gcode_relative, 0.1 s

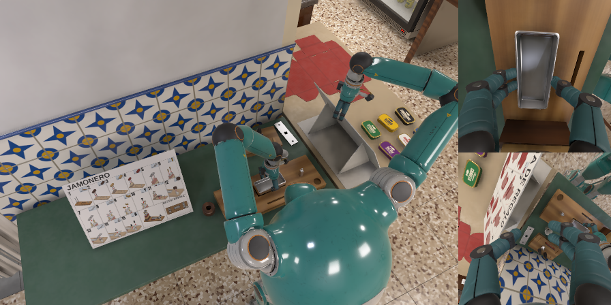R 389 -333 347, 0 1 -100, -59 81 1, 44, tips 0 -31 146, 12 30 147, -12 30 147. L 362 -35 62, 1 -2 -100, -100 -2 -1, 50, tips 0 34 145, 12 -34 146, -12 -34 146. Base. Camera -244 409 1336, 53 -23 -82, -41 -91 -1

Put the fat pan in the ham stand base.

T1 G91 G1 X0.0 Y0.0 Z0.0 A0.0 B0.0 C0.0 S44.0
T2 G91 G1 X-1.0 Y0.8 Z0.0 A0.0 B0.0 C0.0 S35.4
